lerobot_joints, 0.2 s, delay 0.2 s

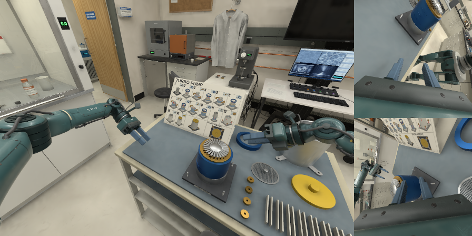R joints 70 58 -75 93 -62 46 5, 547 -180 184, 32 74 -59, 33 -67 -66, 32. L joints 79 43 -97 51 -34 89 -74, 518 244 127, -27 -78 -57, -88 -4 47, 50. Torso joints 461. Base. Head 11 34. Camera 116 17 547, 81 16 -57, 20 -98 0
{"right_j1.pos": 69.8, "right_j2.pos": 58.4, "right_j3.pos": -75.0, "right_j4.pos": 93.0, "right_j5.pos": -62.3, "right_j6.pos": 46.3, "right_j7.pos": 5.4, "right_grip.pos": 29, "left_j1.pos": 79.2, "left_j2.pos": 43.2, "left_j3.pos": -97.0, "left_j4.pos": 51.3, "left_j5.pos": -33.5, "left_j6.pos": 89.3, "left_j7.pos": -74.4, "left_grip.pos": 46, "t1.pos": 461.0, "forward.pos": 0.0, "left.pos": 0.0, "turn_left.pos": 0.0, "pan.pos": 11.5, "tilt.pos": 34.4}

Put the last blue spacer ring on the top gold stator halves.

{"right_j1.pos": 73.7, "right_j2.pos": 46.9, "right_j3.pos": -81.8, "right_j4.pos": 76.7, "right_j5.pos": -80.7, "right_j6.pos": 45.3, "right_j7.pos": 2.2, "right_grip.pos": 29, "left_j1.pos": 81.7, "left_j2.pos": 38.3, "left_j3.pos": -98.3, "left_j4.pos": 47.6, "left_j5.pos": -47.5, "left_j6.pos": 88.8, "left_j7.pos": -98.1, "left_grip.pos": 46, "t1.pos": 462.2, "forward.pos": 0.0, "left.pos": 0.0, "turn_left.pos": 0.0, "pan.pos": 11.4, "tilt.pos": 34.5}
